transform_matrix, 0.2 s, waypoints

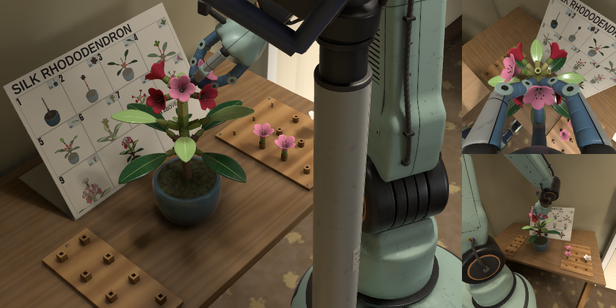R 400 -47 320, 52 45 -73, 33 -89 -31, 6, tips 0 -11 146, 9 5 147, -10 6 146. Base. Camera -293 659 1016, 49 -56 -66, -75 -66 0
matrix: 0.789 0.332 0.516 0.400 0.081 -0.890 0.449 -0.047 0.609 -0.312 -0.729 0.320; gripper: 0.006; thumb: 0.000 -0.011 0.146; index: 0.009 0.005 0.147; middle: -0.010 0.006 0.146
base: 0.000 0.000 0.000

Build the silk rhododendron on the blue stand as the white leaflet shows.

matrix: 0.788 0.333 0.518 0.400 0.078 -0.889 0.452 -0.047 0.611 -0.316 -0.726 0.320; gripper: 0.000; thumb: 0.000 -0.010 0.145; index: 0.008 0.004 0.146; middle: -0.009 0.005 0.145
